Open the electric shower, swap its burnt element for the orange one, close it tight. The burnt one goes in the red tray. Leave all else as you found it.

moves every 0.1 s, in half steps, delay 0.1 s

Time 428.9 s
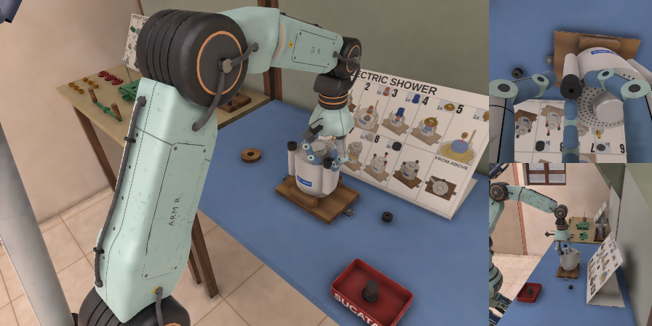C536 R537618407499600500461499592036t500474646i523513647m478513647e480529348

R500500500500392500500
R500500500500392500500
R500500500500390500500
R499500502500392500500
R500500500501418498500
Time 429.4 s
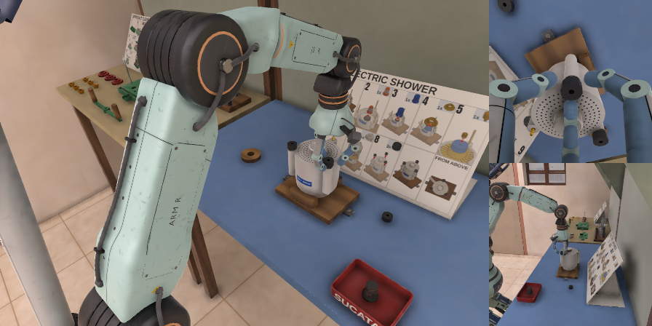C536 R537618407499600500401500513036t500474646i523513647m478513647e480529348

R500500500501462498500
hold
R500500500
hold
R500500500500502500500t500511500i490494500m509494500
R500500500499504502500t500505499i494496498m506496498
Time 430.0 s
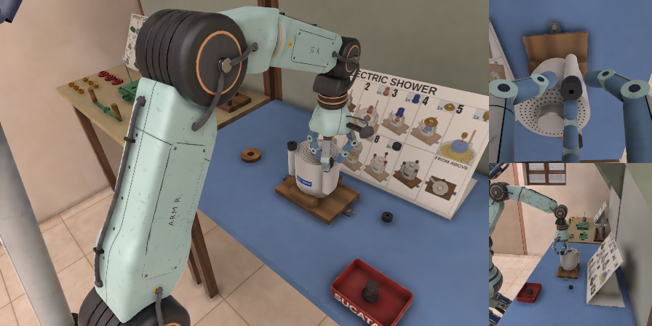C536 R537618407500600500401500486035t500475646i523513647m478513647e480529348

R500500500499506502500t500503500i497498500m503498500
R500500500500508500500t500502499i497498499m503498499
R500500500500508500500t500511496i486492494m513492494
R500500500500506500500t500518491i477487486m523487486
R500500500500530500500t500520489i474486483m526485483
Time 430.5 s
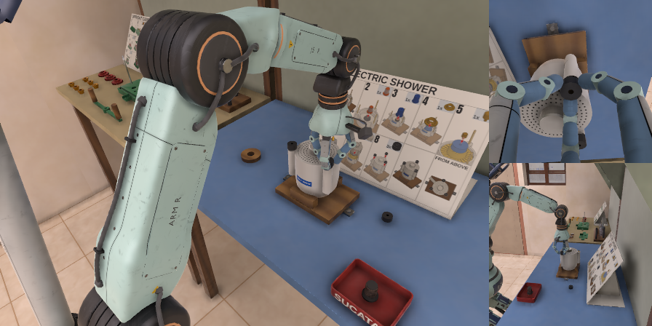C536 R537618407500600500400499492021t500482646i517509646m484509646e480529348

R500498500500570500500
R500498500500598500500
R500498500500608500500i474489483
R500498500500606500500
R500498500500608500500
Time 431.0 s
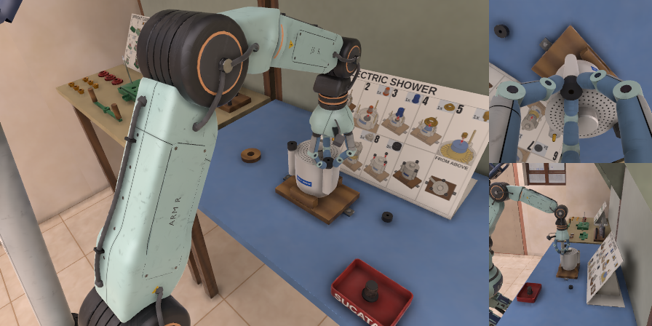C536 R537618407500600500423500563019t500483645i517507646m485510646e480529348

R500498500500606500500
R502498501500608500500
R502498501500606500500t500519490i473490483m523484484
R502498501500608500500
R502498501500608500500
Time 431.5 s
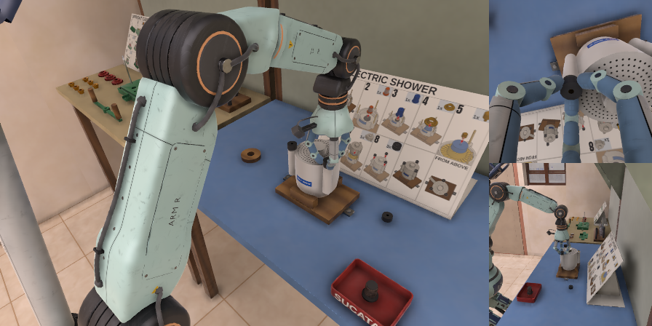C536 R537618407500600500514500599019t500483645i517508646m486510646e480529348

R502500501500606500500
R502500501500606500500
R502498501500606500500
R502500501500608500500
R502500501500608500500
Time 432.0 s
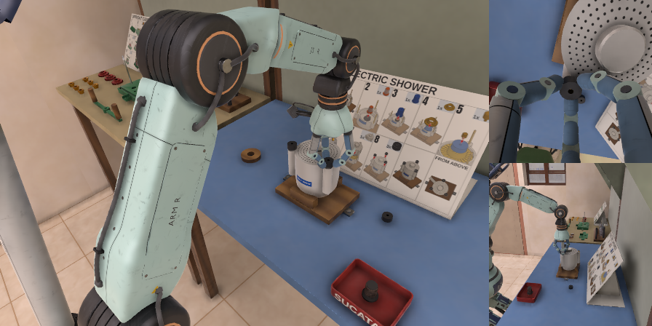C536 R537618407500600500592500540019t500483646i516508646m485509646e480529348

R502500501500608500500
R502500501500608500500
R503500500500606500500i473490484m522484484
R503500500500608500500
R503500500498608499500
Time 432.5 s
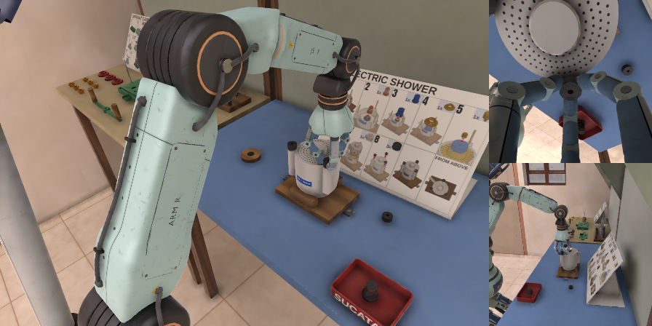C536 R537618407499600500581501442019t500483646i516508645m485508646e480529348

R503500500498606499500
R503500500500608500500
R501500498500608500500
R500500500500608500500i476488485m525486484
R500500500498606499500
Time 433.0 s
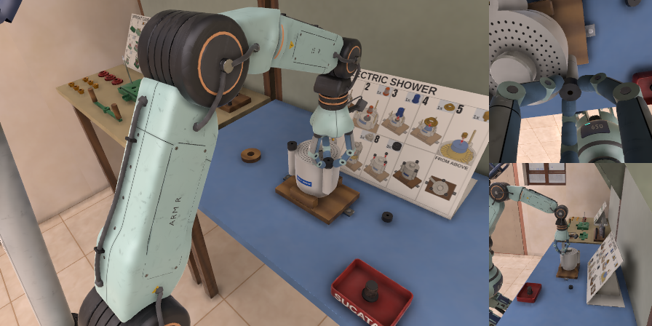C536 R537618407499600500492500400019t500483645i514509645m483507646e480529348

R500500500498582499500
R500500500500540500500
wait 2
Rm526486483
hold
R500500500500498500500t500510496i487493494m514492493
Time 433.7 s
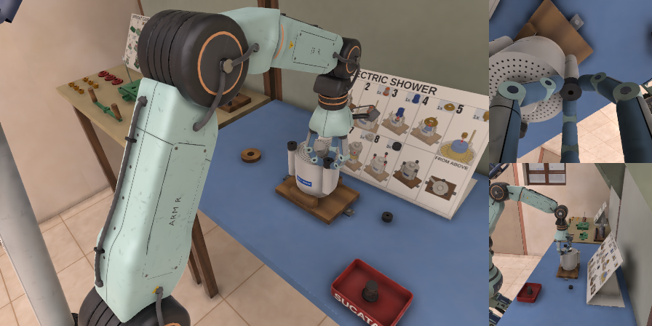C536 R537618407499600500447500415019t500483645i515509646m483508646e480529348

R500500500500494500500t500499500i499500500m500499500
R500500500500492500500t500498500i501501500m498501500
R500500500500490500500t500496500i503502500m497502500
R500500500500468500500t500495500i505503500m496503500
R500500500500430500500t500494500i505503500m496503500
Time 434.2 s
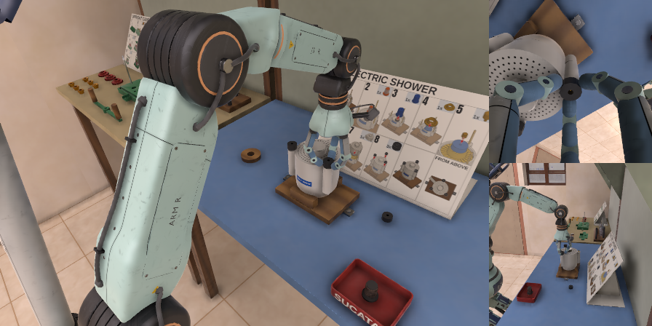C536 R537618407499600500452500412025t500480646i517510646m481510646e480529348

R500500500500402500500m498502500
R500500500500392500500
R500500500500392500500t500499501m500501500
R500500500500392500500
R500500500500394500500
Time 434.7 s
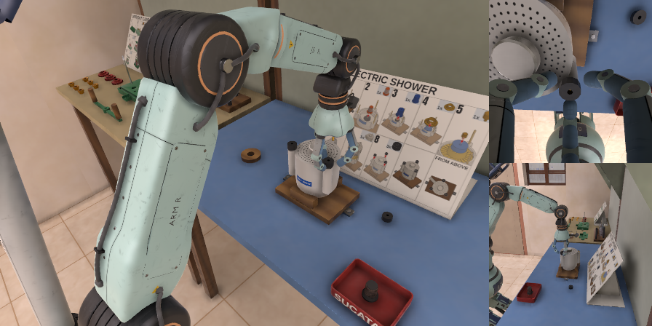C536 R537618407500600500536500407036t500474646i522513646m478512647e480529348

R500500500502392501500
R500500500502394501500
R500500500500394500500
R500500500500392500500
R500500500500394500500
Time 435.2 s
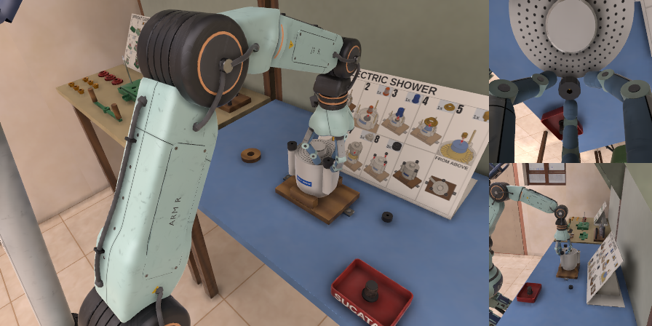C536 R537618407500600500599500483036t500474647i522513646m478513647e480529348

R500500500500392500500
R500500500500392500500
R500500500500392500500
R500500500500394500500
R500500500500392500500
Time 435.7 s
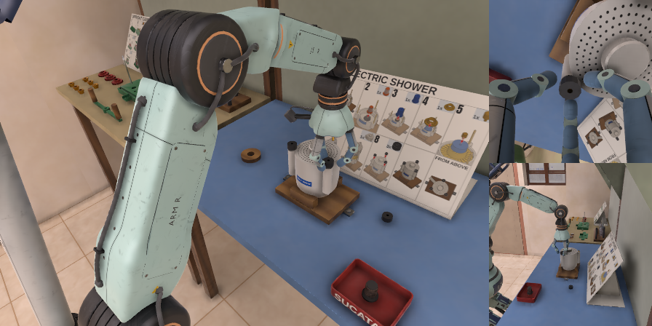C536 R537618407500600500566500575036t500474647i522513646m478513647e480529348

R500500500500390500500
R500500500500392500500
R500500500500394500500
R500500500500392500500
R500500500500394500500
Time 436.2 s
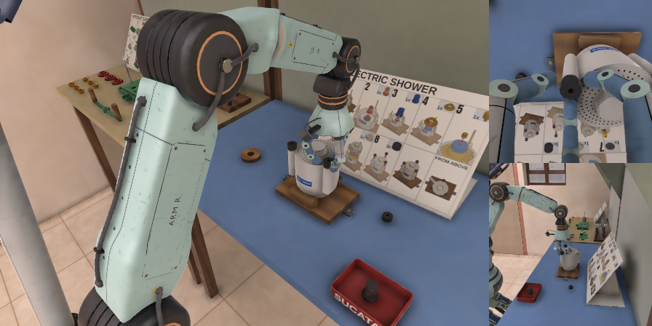C536 R537618407500600500470500595036t500474647i522513646m478513647e480529348

R500500500500392500500
R500500500500392500500
R500500500500392500500
R500500500500392500500
R500500500500416500500
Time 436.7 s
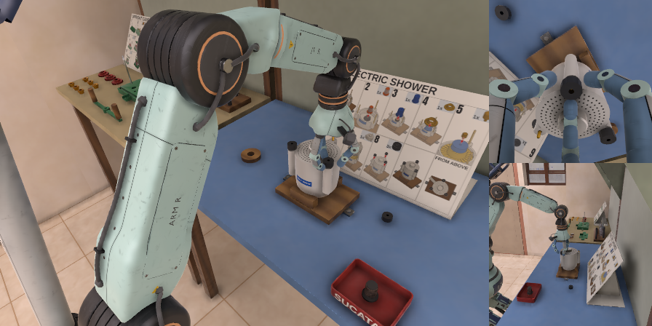C536 R537618407499600500403499524036t500474647i522513646m478513647e480529348

R500500500500462500500
R500500500500490500500
hold
hold
R500500500501504498500t500511500i491494500m509495500
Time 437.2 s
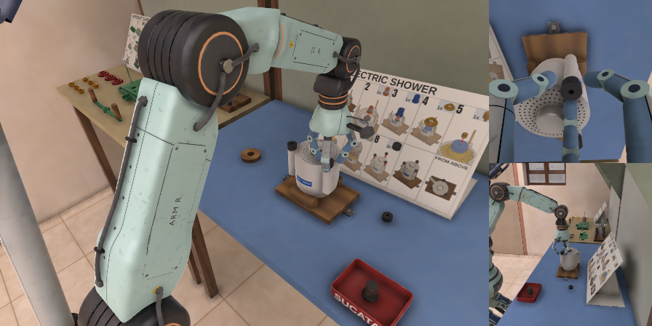C536 R537618407499600500401499485036t500474647i522513646m478513647e480529348

R500500500501506498500t500506498i494496498m506496498
R500500500500508500500t500504500i497498500m503498500
R500500500500508500500t500503499i497499499m503498499
R500500500500506500500t500511496i487493494m513492494
R500500500500512500500t500518491i478488487m522487487
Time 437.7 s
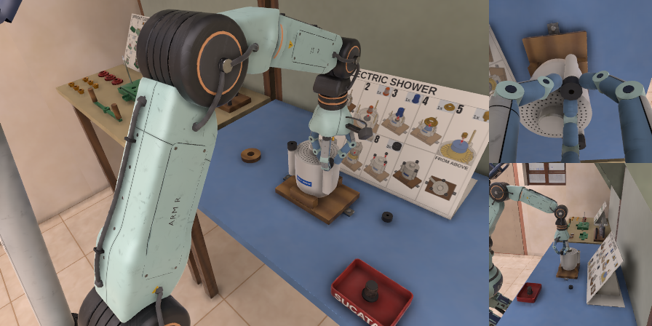C536 R537618407500600500400500491024t500481646i518510646m482510647e480529348

R500500500500544500500t500520489i474486483m526485483
R500500500500578500500
R500498500500592500500
R500498500500596500500m525487484
R500500500500594500500
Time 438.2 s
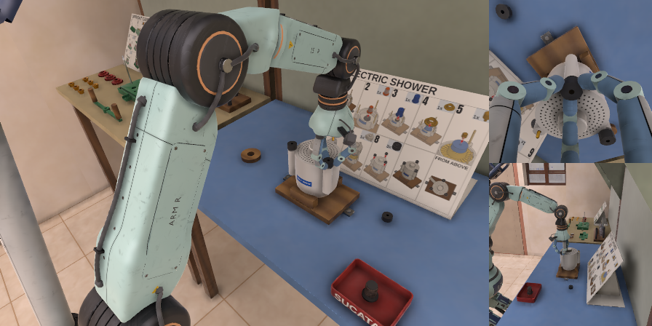C536 R537618407500600500409500541019t500483645i517508646m484508646e480529348

R500498500500596500500
R500498500500596500500
R500500500500596500500
R499498502500594500500
R500498503500596500500
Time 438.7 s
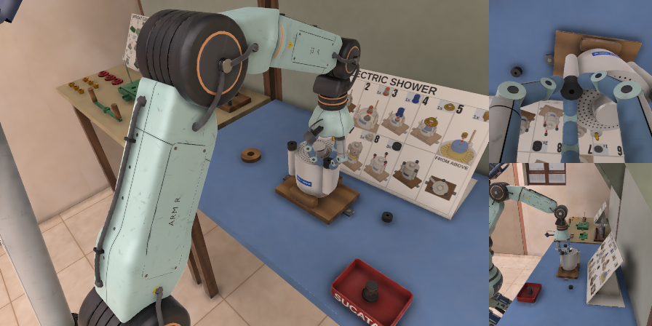C536 R537619407500600500476500597019t500483645i517508646m485509646e480529348

R502500501502596501500
R502498501502594501500
R500498503500596500500
R500500503500596500500i473489484
R502498501500596500500
